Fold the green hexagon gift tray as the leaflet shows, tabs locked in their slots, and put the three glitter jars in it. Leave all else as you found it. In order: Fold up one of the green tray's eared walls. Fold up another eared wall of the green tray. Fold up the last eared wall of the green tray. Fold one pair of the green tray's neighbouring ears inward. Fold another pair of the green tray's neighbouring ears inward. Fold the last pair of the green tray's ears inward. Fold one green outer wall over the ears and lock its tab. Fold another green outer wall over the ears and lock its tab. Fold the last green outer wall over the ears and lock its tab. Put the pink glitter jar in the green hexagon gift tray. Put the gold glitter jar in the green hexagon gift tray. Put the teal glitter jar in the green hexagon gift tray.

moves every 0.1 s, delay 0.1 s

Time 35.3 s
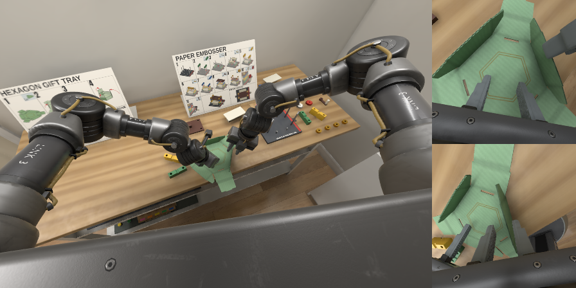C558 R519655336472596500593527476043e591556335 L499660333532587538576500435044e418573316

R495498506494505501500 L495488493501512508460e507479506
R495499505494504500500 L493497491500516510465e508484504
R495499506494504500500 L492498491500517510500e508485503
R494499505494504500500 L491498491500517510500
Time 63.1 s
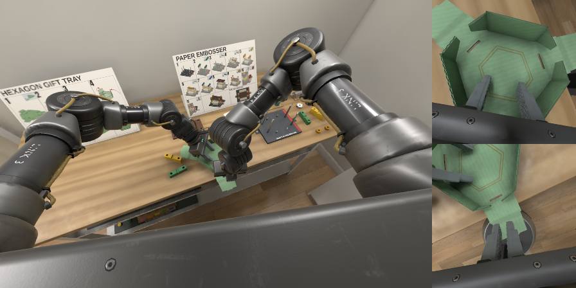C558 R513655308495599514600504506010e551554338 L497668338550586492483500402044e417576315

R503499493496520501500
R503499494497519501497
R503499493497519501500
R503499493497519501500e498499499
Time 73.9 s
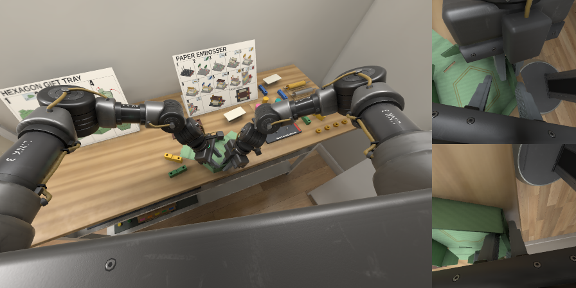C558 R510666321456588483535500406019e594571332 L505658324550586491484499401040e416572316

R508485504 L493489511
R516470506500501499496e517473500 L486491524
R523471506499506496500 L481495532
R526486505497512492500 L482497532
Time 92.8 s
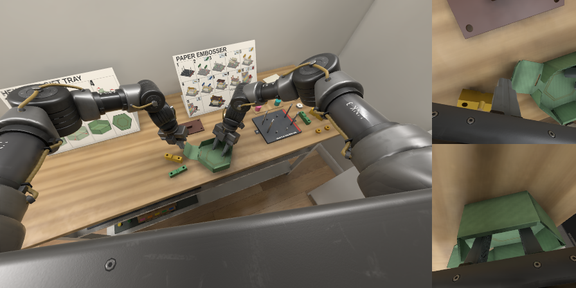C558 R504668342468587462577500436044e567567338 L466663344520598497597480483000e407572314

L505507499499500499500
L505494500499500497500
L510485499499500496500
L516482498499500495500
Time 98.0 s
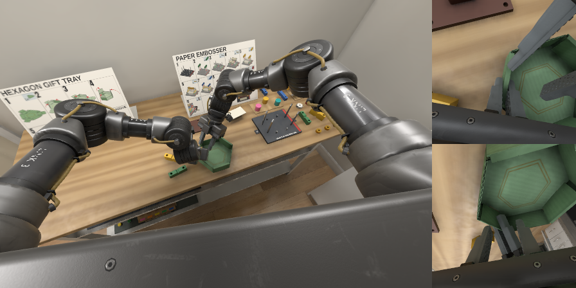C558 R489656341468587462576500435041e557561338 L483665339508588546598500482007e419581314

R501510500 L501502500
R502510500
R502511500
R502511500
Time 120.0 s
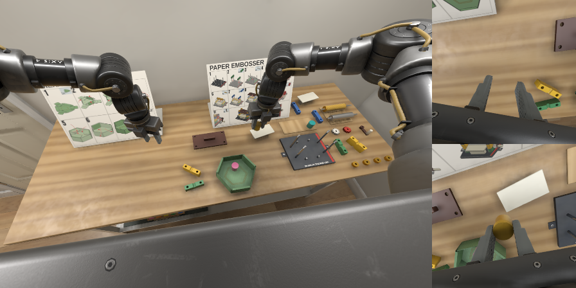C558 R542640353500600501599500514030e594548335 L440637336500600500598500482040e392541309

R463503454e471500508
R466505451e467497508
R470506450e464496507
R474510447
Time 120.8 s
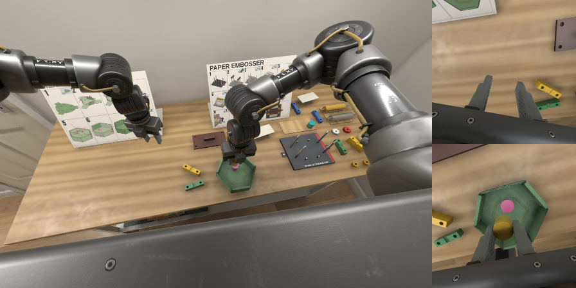C558 R519649313500600501599500514030e566556339 L440637336500600501598500482040e392541309

R498509490
R500501499
hold
hold
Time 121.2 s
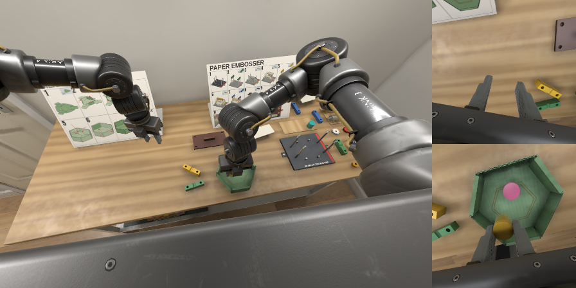C558 R518653309500600501599500514030e564559338 L440637336500600501598500482040e392541309

R500510501
R499522501
R500529500
R501529500
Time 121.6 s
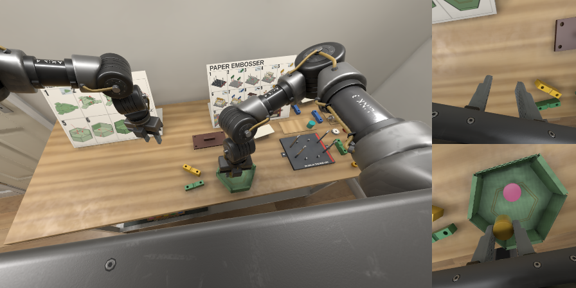C558 R518659309500600500599500514030e565565338 L440637336500600501598500482040e392541309

R501523500
R500515500500500500510
hold
hold
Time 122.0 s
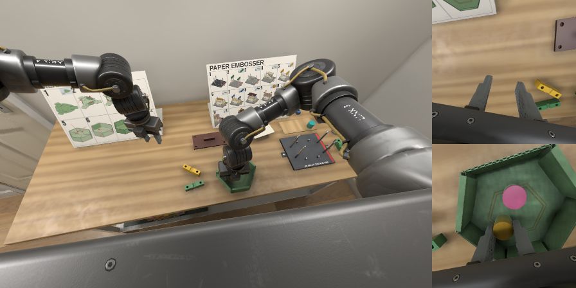C558 R518667309500600500599500514030e565571337 L440637336500600501598500482040e392541309

R500502500
hold
hold
hold
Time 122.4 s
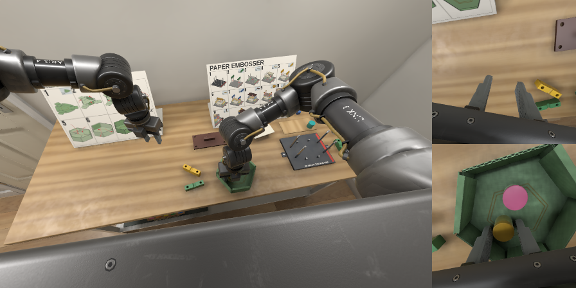C558 R518668309500600500599500514040e565571336 L440637336500600500598500482040e392541309

hold
hold
R500477500e498478505
R501457503500500500518
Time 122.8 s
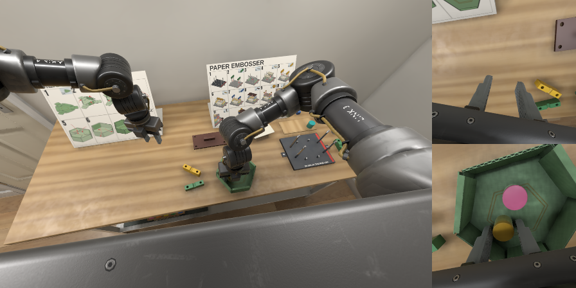C558 R518665309500600500599500514040e565569337 L440637336500600500598500482040e392541309

R507459519500501500500
R514478536500502500500
R521490548500502500500
R525495549500502500500
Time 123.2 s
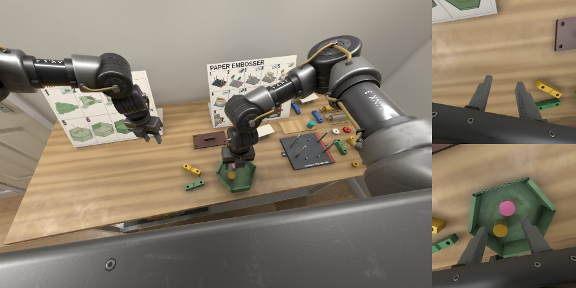C558 R523653322500600501599500512058e575557339 L440637336500600501598500482040e393541310

R528497547500502500500
R531497545500502500500
R533497542500502500500e533490493 L499500499
R536498541500502500500e529491493
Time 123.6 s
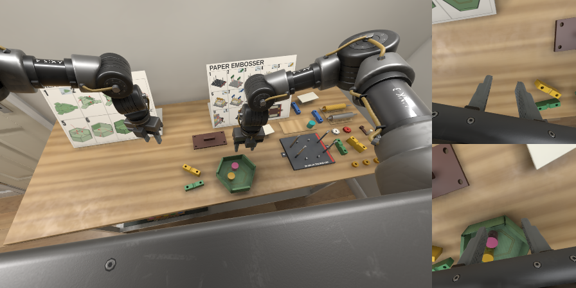C558 R535652340500600500600500509058e589554336 L440638336500600500598500482040e392542309

R539499539501502500500e526492493
R541501536500502500500
R542498535500502500500
R544501531500502500500
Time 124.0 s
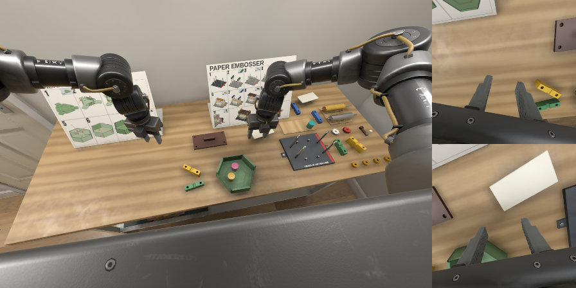C558 R552652356499600500600501506058e599551333 L440638336500600500598500482040e392542309

R545500529501502500500
R548500527501503500500
R549500525
R550500522500502500500
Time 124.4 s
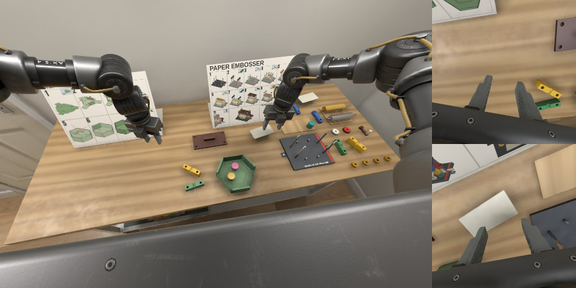C558 R571652367499600500600501503058e608551329 L440638336500600501598500482040e392542309

R550501519500502500500
R551501517
R552502515501502499500e512500493
R553502513501502499500
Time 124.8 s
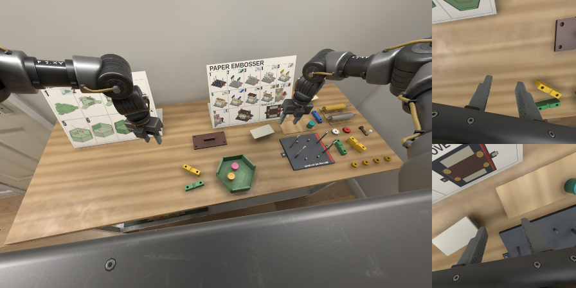C558 R592653375499600500600501501058e614551326 L440638336500600501598500482040e392541309

R554502511500503500500
R553503507500502500500e510510494
R553506505500502500500
R550508503500502499500
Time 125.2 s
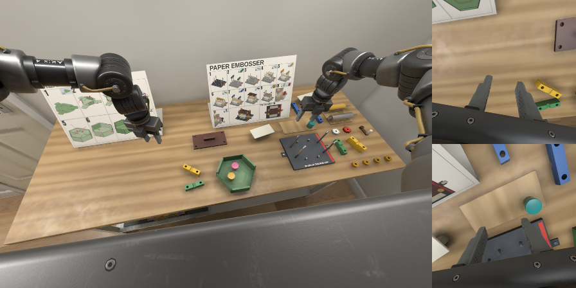C558 R615654378499600500600501498058e617555324 L440637336500600501598500482040e392541309

R532505501
R511502500
hold
hold
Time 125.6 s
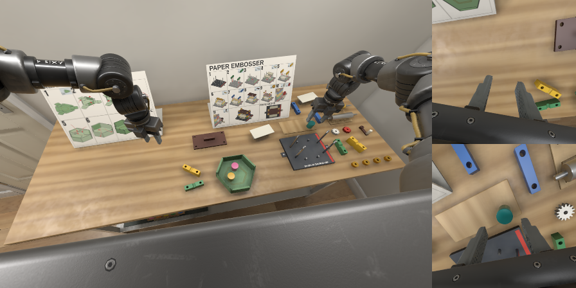C558 R623656379500600500600500497058e617557324 L440637336500600500598500482040e392541309

hold
hold
R503514503
R504527505
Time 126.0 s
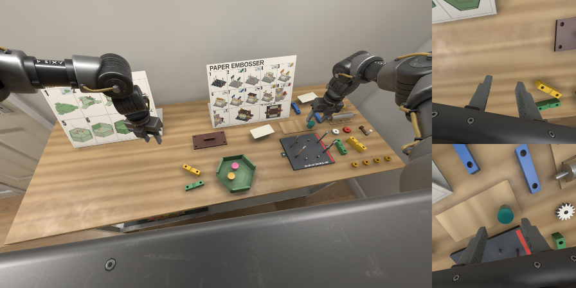C558 R623657379500600500600500497058e616558324 L440637336500600501598500482040e392541309

R503529503
R501520501
R500509500
hold
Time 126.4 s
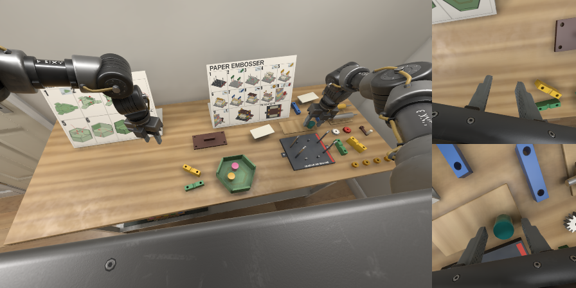C558 R624666380500600500600500497058e611566325 L440637336500600500598500482040e392541309

hold
R500500499500500500495
R500500500
hold
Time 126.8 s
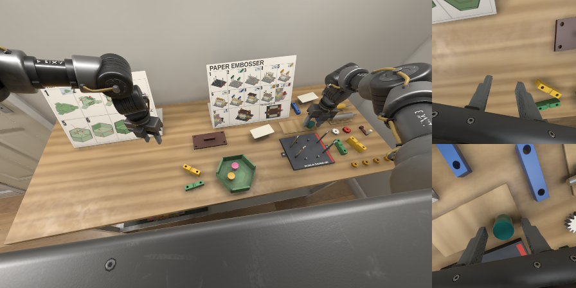C558 R624666380500600500600500497053e611566326 L440637336500600501598500482040e392541309

R500499500500500500495
hold
R500500500501500500495
hold
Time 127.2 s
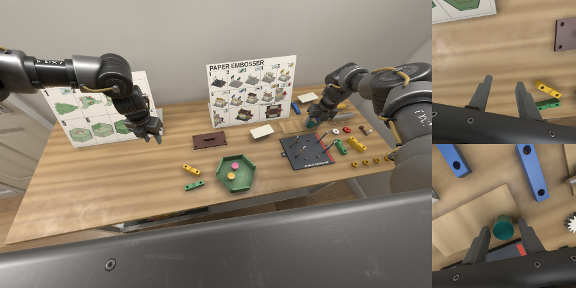C558 R624666380500600501600500497043e612566326 L440637336500600501598500482040e392541309

R500500499500500500495
R500500499
R500500500500500500495
hold
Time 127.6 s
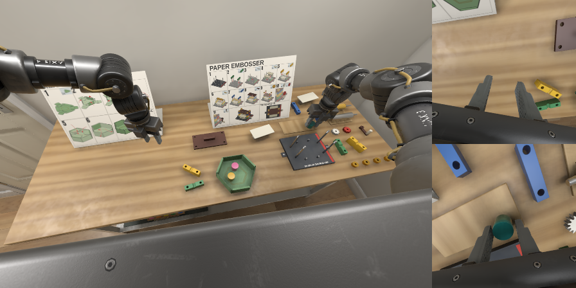C558 R624666380500600501600500497033e612566325 L440637336500600500598500482040e392541309

R500499500500500500495
hold
R500500500500500500495
hold
hold
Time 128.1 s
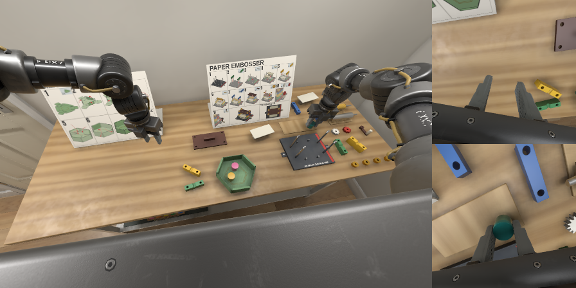C558 R624666380500600501600500497030e612566326 L440637336500600501598500482040e392541309

R500499500
R500494500
R500488500
R500476499e511485498
R497465499
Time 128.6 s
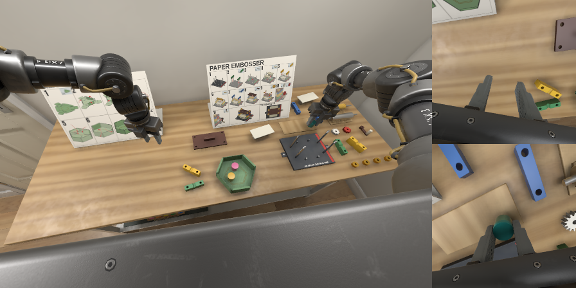C558 R624661380500600501600500497030e614562325 L440637336500600500598500482040e392541309

R483461497
R467464495
R454472492
R448480489
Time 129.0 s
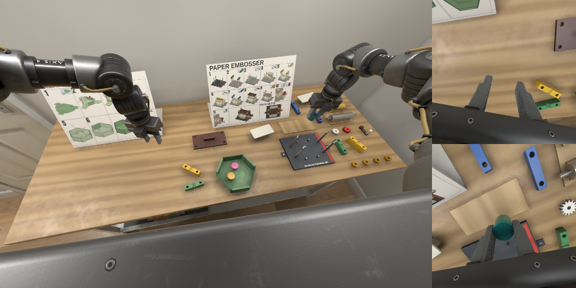C558 R613647378500600501600500497030e619552322 L440637336500600501598500482040e392541309

R445487486
R446490484
R446492481
R446493479
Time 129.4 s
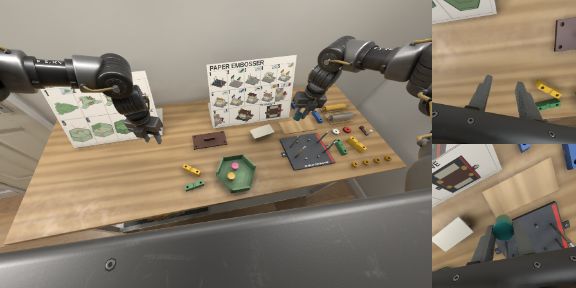C558 R590642372500600501600500497030e618549323 L440637336500600500598500482040e392541309

R447495475e489497507
R449496473e487497508
R450497471e485498509
R452498468
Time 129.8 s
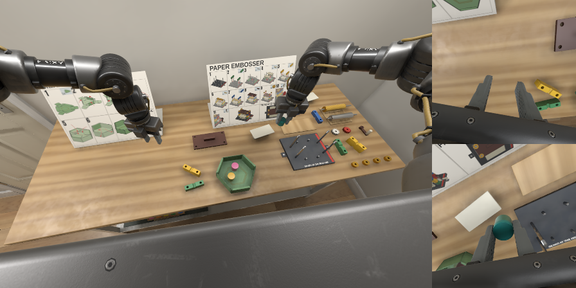C558 R569640361500600501600500497030e613548326 L440637336500600500598500482040e392541309

R455499465
R457500463e477494511
R458502459e474494512 Le501499501
R460503458e473499512
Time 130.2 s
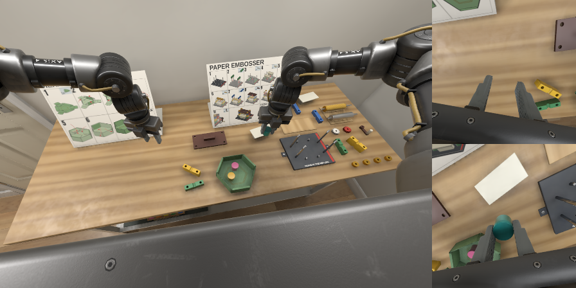C558 R551641346500600501600500497030e604547331 L440638336500600500598500482040e392542309

R464506454e473507511
R468507453e471509511
R470509452e466505512
R475514451e461507511
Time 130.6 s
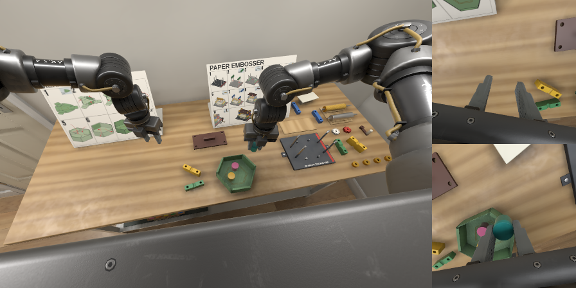C558 R538643327500600501600500497030e591549335 L440637336500600500598500482040e392541309

R480523455e461517508
R485530461e468528505
R492521477e482521502
R497508491e494508501
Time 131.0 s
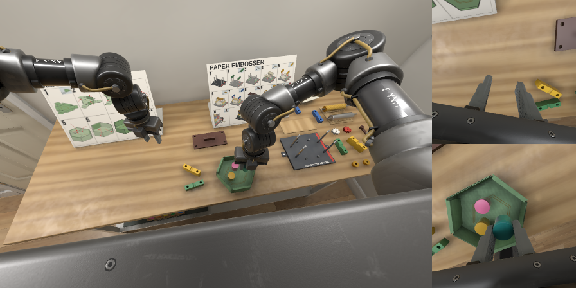C558 R531653312500600501600500497030e579557338 L440637336500600501598500482040e393541309

hold
hold
hold
R500511500
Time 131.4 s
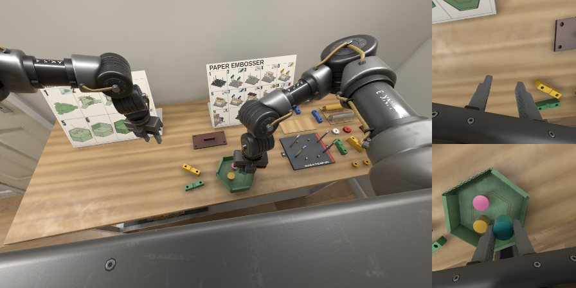C558 R531653311500600501600500497030e578557338 L440637336500600501598500482040e392541309

R500522499
R501530499
R500529500
R501523500
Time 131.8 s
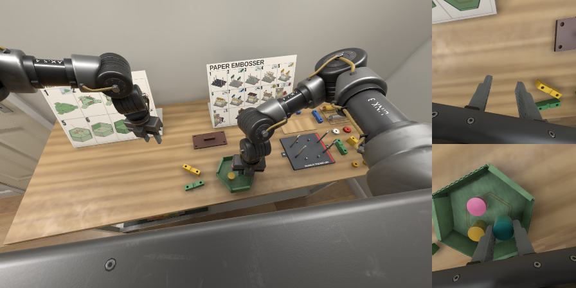C558 R531664311500600500600500497030e579567336 L440637336500600500598500482040e392541309

R500514500500500501511
R500506500
hold
hold
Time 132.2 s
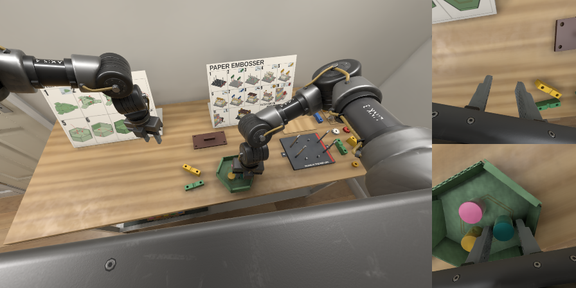C558 R531667311499600500600501497041e580570336 L440637336500600501598500482040e392541309

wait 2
R500477500
R501455501500500500529e497461506
R506448504e505451506
R513453506e515455501
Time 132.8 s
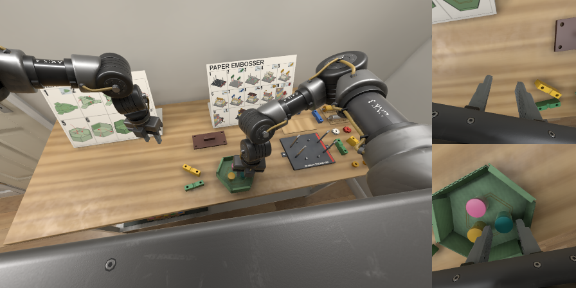C558 R531656311499600501600501497049e580558337 L440637336500600500598500482040e392541309

R525462510e532465496
R535470513
R543480513
R546485512
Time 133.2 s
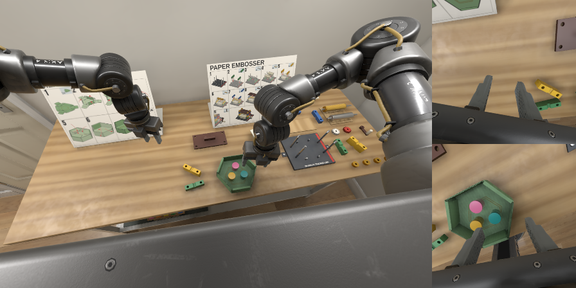C558 R542641316499600501600501497070e597546334 L440637336500600500598500482040e392541309

R548490510500500499500
R544494506
R529497503
R511499501
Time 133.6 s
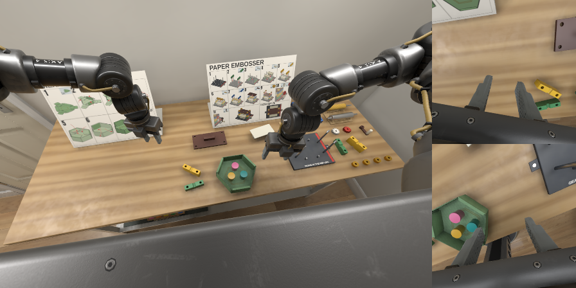C558 R561638319499600500600501496070e616543324 L440637336500600501598500482040e392541309

hold
hold
hold
hold
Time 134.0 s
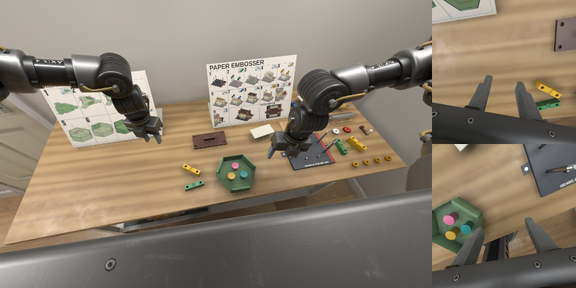C558 R562638319500600500600500497070e617543324 L440637336500600500598500482040e392541309

hold
R501500499
hold
R500500500
